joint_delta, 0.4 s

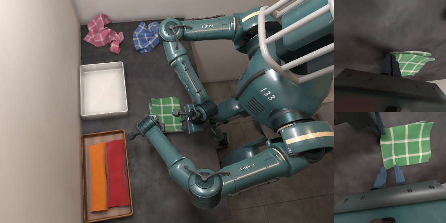R joints 88 6 -107 116 71 -89 110, 324 -3 66, 25 -16 -95, 2 -98 17, 23. L joints 90 15 -115 84 -68 58 57, 435 -1 29, -20 -24 -95, 0 -97 25, 2. Torso joints 325. Camera 511 372 1063, -12 -40 -91, -99 15 6

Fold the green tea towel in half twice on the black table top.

R508595509565483537479500 L500500500500500500500498
